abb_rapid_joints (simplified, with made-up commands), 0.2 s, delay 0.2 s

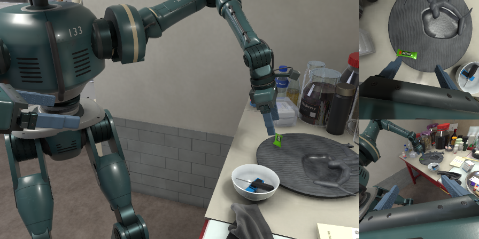R joints 62 35 -37 101 118 -77 137, 430 -40 1093, -16 91 -39, 98 19 4, 110. L joints 14 113 -38 111 85 -51 61, 355 551 880, 24 22 -95, 68 -73 0, 86. Torso joints 332. Camera 1022 -90 1376, -79 39 -48, 45 90 0
T_ROB_R: MoveAbsJ [61.9,35.0,-37.1,100.8,117.8,-77.4,137.4], v10, fine, tool0;
T_ROB_R: g_MoveTo 110.0;
T_ROB_L: MoveAbsJ [13.8,112.6,-38.2,111.2,85.4,-50.7,61.0], v10, fine, tool0;
T_ROB_L: g_MoveTo 86.1;
Set_torso [332.0];

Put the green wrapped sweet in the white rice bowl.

T_ROB_R: MoveAbsJ [61.9,35.0,-37.1,100.9,117.8,-77.4,137.4], v10, fine, tool0;
T_ROB_L: MoveAbsJ [15.5,114.4,-46.5,108.7,87.0,-44.6,57.9], v200, fine, tool0;
